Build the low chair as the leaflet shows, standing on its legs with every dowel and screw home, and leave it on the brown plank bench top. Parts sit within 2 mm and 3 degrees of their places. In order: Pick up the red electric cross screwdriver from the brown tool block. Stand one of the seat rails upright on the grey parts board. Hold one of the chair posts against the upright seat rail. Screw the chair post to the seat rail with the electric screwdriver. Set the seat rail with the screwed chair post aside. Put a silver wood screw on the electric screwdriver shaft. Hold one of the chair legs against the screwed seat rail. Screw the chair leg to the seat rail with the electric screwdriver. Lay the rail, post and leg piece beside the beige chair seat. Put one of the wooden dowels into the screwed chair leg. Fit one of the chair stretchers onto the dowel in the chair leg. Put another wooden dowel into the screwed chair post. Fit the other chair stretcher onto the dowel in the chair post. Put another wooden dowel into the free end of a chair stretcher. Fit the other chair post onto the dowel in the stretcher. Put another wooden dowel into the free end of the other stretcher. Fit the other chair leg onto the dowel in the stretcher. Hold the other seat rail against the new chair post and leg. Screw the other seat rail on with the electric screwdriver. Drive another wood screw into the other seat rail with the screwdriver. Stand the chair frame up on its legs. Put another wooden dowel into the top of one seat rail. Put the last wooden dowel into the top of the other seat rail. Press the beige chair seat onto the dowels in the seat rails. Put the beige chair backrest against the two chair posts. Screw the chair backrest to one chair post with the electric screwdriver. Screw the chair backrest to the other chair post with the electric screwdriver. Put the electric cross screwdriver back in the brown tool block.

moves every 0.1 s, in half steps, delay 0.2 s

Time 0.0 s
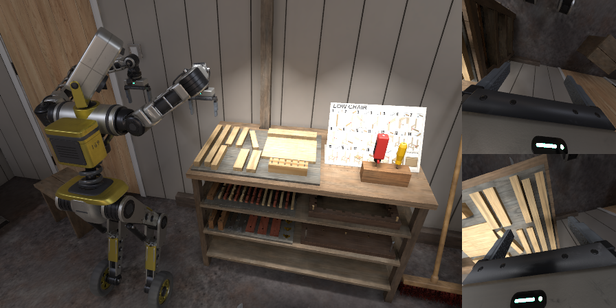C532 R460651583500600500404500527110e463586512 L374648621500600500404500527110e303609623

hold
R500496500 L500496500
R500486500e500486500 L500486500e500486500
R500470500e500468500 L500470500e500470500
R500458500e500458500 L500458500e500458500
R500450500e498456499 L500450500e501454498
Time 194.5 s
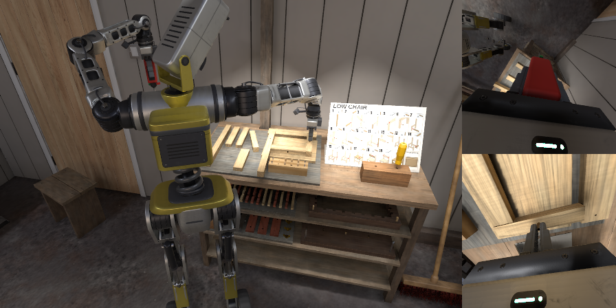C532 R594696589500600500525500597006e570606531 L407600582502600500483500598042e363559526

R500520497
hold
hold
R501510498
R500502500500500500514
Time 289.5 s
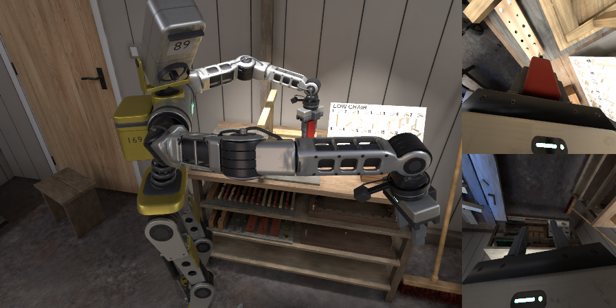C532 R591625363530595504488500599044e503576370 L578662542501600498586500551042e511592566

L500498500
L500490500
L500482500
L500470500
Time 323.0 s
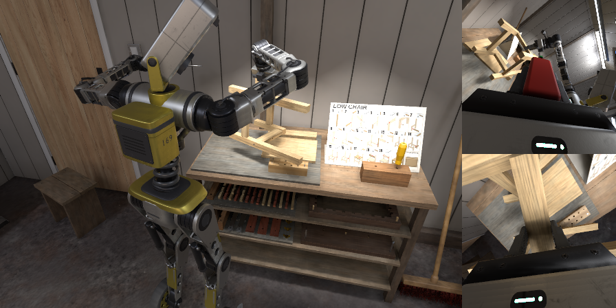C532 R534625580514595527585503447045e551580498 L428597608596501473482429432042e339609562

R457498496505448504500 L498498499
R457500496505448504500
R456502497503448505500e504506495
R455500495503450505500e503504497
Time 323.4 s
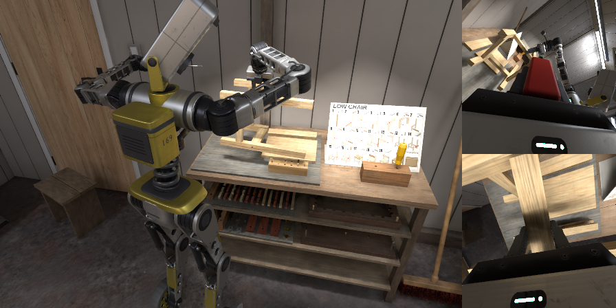C532 R526626580501595532598505481045e553584496 L428597608596501473482429432042e338609562

R455500495505450504500e502512501
R455502495505448504500
R457504493505448504500
R457504493505448504500
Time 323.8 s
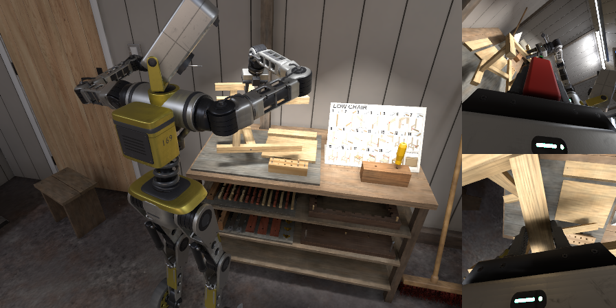C532 R516628579486594531597508521045e553586497 L428597608596501473482429432042e338609562

R455504492506448502500
R457506493504448501500
R458508492504448501500
R458510492504450501500
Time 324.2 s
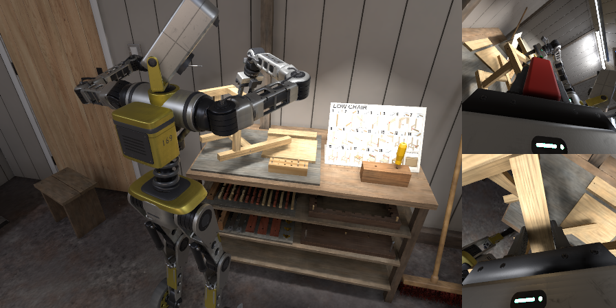C532 R506630578473593526581507559045e552590500 L428597608596501473482429432042e338609562

R459512490506450499500
R461516491505448497500
R465524492504450495500
R471536492501458496500
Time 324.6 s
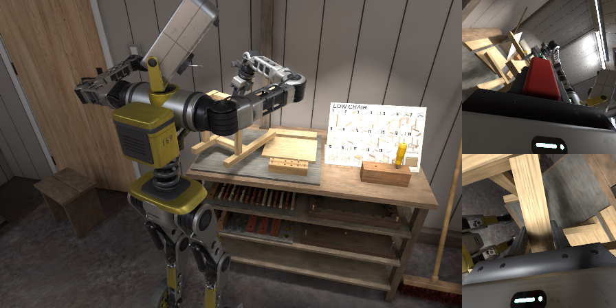C532 R497634576466593517551503586045e548594504 L428597608596501473482429431042e338609562

R478546492501468496500
R489540494501482498500
R497528497
R501520498
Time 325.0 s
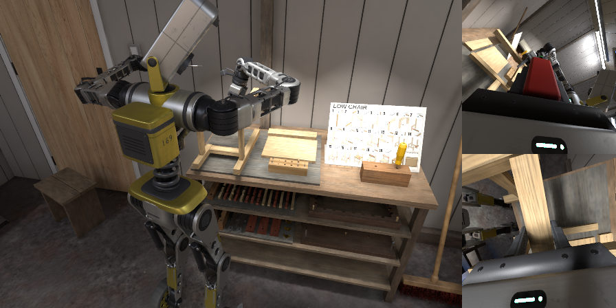C532 R491644575466594508523500597045e545598508 L428597608596501473482429432042e338609562

R501514498
R501506498
hold
R501506498
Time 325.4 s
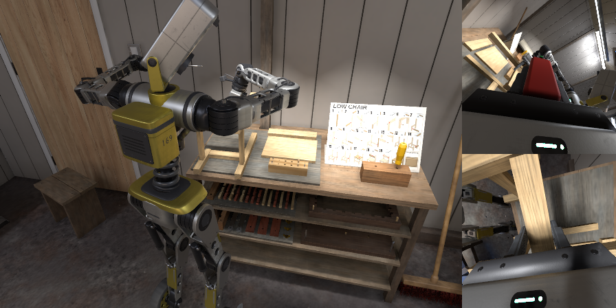C532 R491647575466594507523501597045e545600508 L428597608596501473482429431042e338609562

hold
hold
hold
L501496498
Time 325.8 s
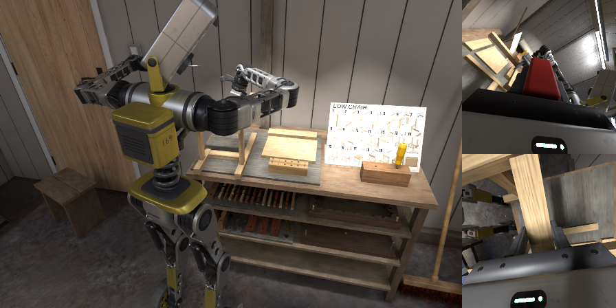C532 R491648575466594507523501597045e545600508 L428597608596501473482429431042e338609562

hold
hold
hold
hold
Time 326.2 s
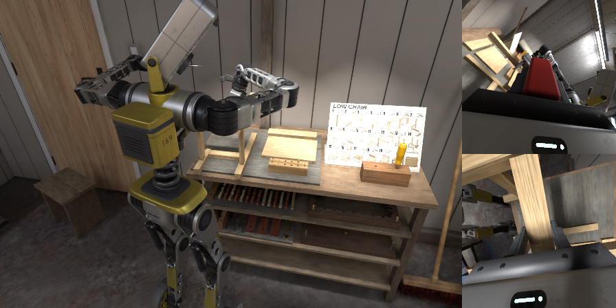C532 R491648575466594507523500597045e545600508 L428597608596501473482429431042e338609562

R501502498500500500514
R500500500
hold
R500498500
R504490498
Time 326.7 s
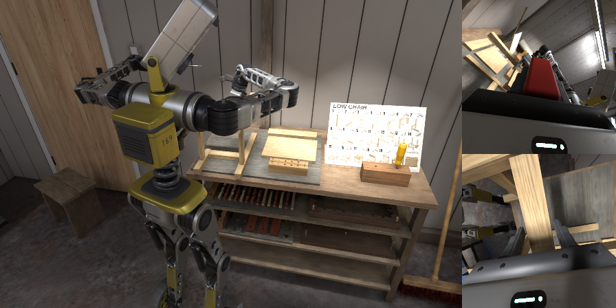C532 R491648575466594507523501597059e545600508 L428597608596501473482429431042e338609562

R508478496
R512466494
R514458496
R513462497
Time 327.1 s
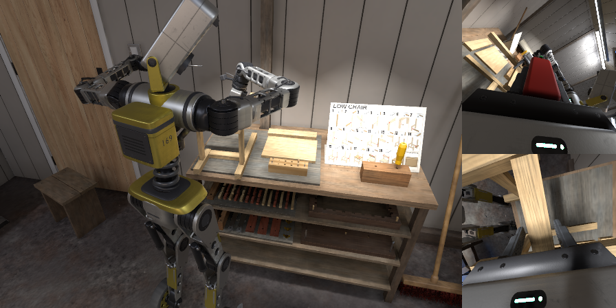C532 R492644575466594508523500597059e546598507 L428597608596501473482429431042e338609562

R510474498
R507488498
hold
hold
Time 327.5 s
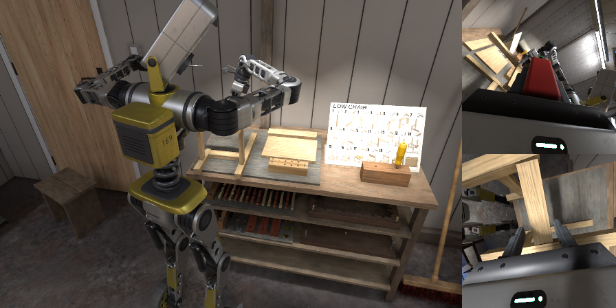C532 R495637574466594507523500597059e547595506 L428597608596501473482429431042e338609562

hold
B500500496
B500500485
R500500500 B500500469
R501500498 L504498501 B500500454
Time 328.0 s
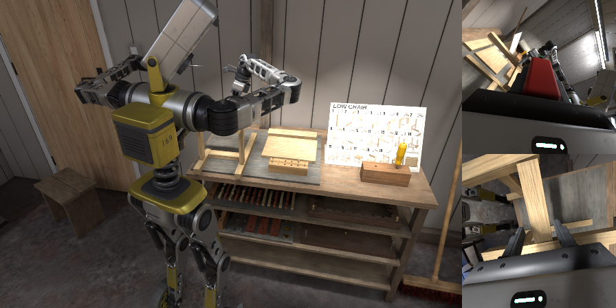C532 R496637574466594508524501597059e547595504 L429597608596501472481429432042e340609564

L506498499 B500500442
B500500435
R501500498 B500500432
B500500434
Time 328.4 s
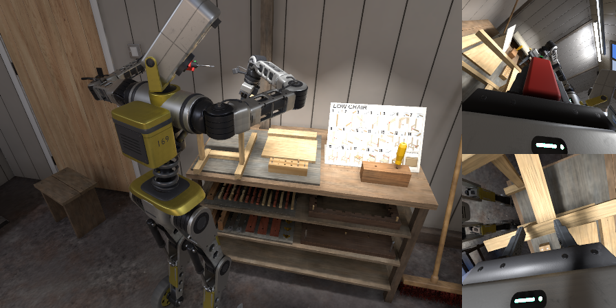C532 R510637563468594513538501592059e551595485 L450597608591501458471429435042e357610579

B500500439
B500500448
B500500461
B500500477
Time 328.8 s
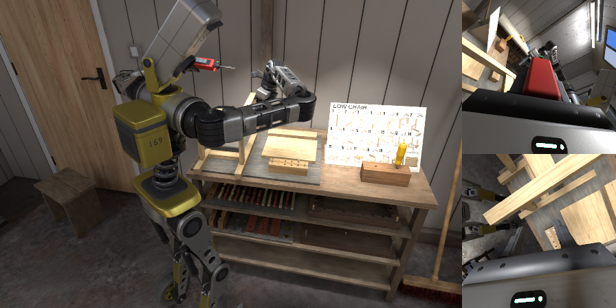C532 R526637547471594519555500583059e551595463 L476597602581502441459429442042e377610592

R499498502
R497498503 L496498502
hold
hold
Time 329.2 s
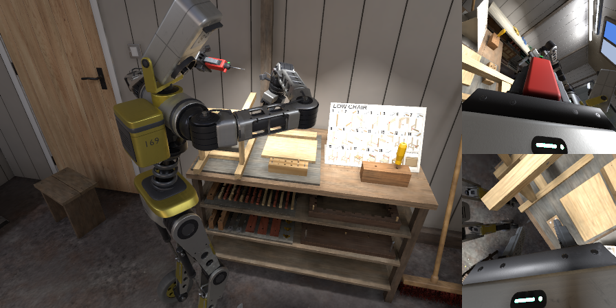C532 R530637542472594521560501580059e550595459 L483597600577501436456429445042e382609594

hold
B500500498
B500500487
B500500469
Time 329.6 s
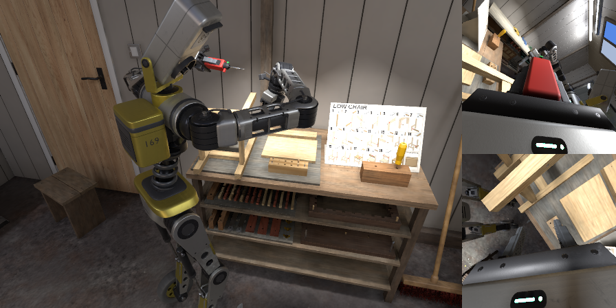C532 R530637542472594521560501580059e550595459 L482597600577501436456429445042e382609594

R503500497 L503498497 B500500453
B500500443
L501498498 B500500441
B500500446
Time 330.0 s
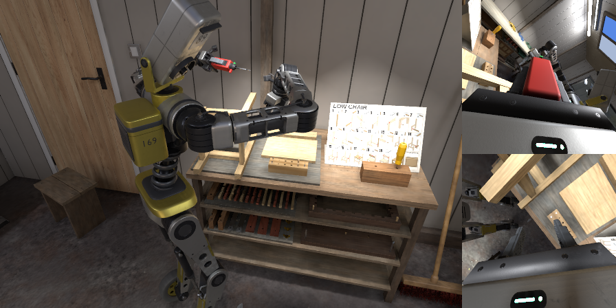C532 R536637532474594523568501573059e547595444 L495597594570501429450429450042e398609600

L500498500 B500500457
B500500474
L499498502
R497500503 L496498505
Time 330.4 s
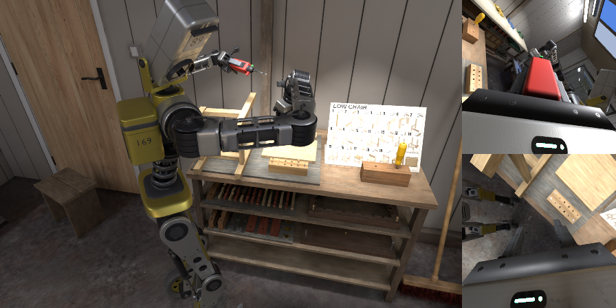C532 R544637516478594527579500562059e542595430 L513597584558502419443429458042e415610604

hold
hold
hold
L510510490504500501500
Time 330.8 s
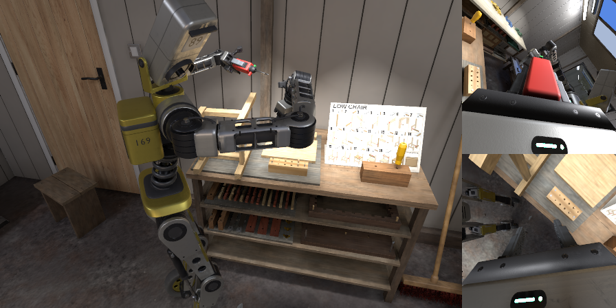C532 R544637516478594527579501562059e542595430 L513597584558501419443429458042e415609604

L522522479510502503500
L540534463528508507500
L556544450548512514500
L564548441564518516500
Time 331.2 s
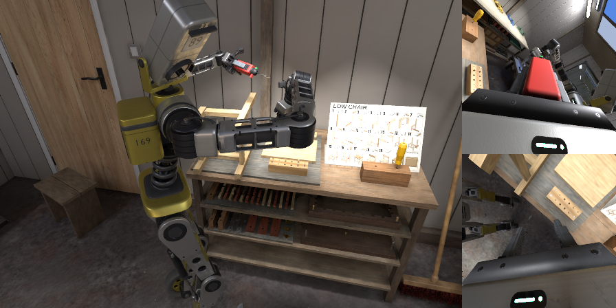C532 R544637516478594527579501562059e542595430 L516601581557508418444431454042e421613604

L562554437573522515500
L556560437575526515500
L549566440573530515500
L543572444573532515500
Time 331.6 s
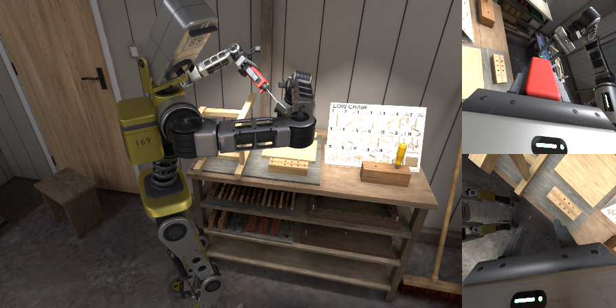C532 R544637516478594527579501562059e542595430 L530613568541554427442454433042e446613603

L538580451571534517500
L528588459569536517500
L520596470566536517500
L508598484559534517500
